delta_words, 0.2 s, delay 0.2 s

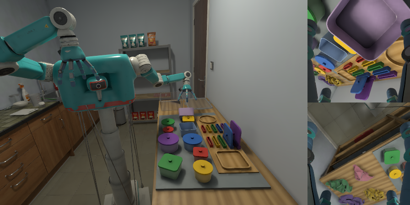R -308 99 608, 0 100 0, 99 0 15, 126, tips 0 -73 123, 72 0 123, 0 72 123, -72 0 123. L 249 450 1249, -9 84 -53, 17 54 82, 126, tips 0 73 124, 73 0 123, 0 -72 123, -73 0 123. Base. Camera 1485, -3 34 94, 100 9 0

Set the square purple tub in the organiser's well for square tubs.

R right 0t500500500m500500500 L left 10 down 64 away 18 tipnear 5 ccw 3 tipleft 2t500499500i500500500m500500500r500500500 B500500500
